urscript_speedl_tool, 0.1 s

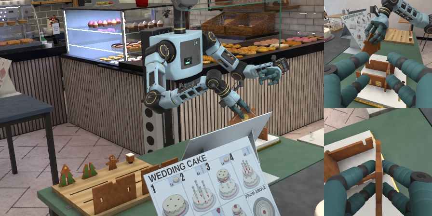R 334 574 1843, 61 77 19, 29 0 -96, 1, tips 19 -8 131, 19 9 131, -19 9 131, -19 -8 131. L 489 490 2108, -58 15 -80, -81 -1 58, 23, tips 18 20 131, 19 -20 131, -19 -20 131, -19 20 131. Base. Camera 736, -1 28 96, 100 5 0

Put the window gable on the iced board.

speedl(in_tool([0.109, -0.017, 0.083, 0.51, -0.06, -0.53]), a=5) # right
rq_move(255) # right
set_thumb([0.000, 0.000, 0.000]) # right
set_index([0.000, 0.000, 0.000]) # right
set_middle([0.000, 0.000, 0.000]) # right
set_ring([0.000, 0.000, 0.000]) # right
speedl(in_tool([0.000, 0.000, 0.000, 0.00, 0.00, 0.00]), a=5) # left
rq_move(201) # left
set_thumb([0.000, 0.000, 0.000]) # left
set_index([0.000, 0.000, 0.000]) # left
set_middle([0.000, 0.000, 0.000]) # left
set_ring([0.000, 0.000, 0.000]) # left
set_base([0.000, 0.000, 0.00])
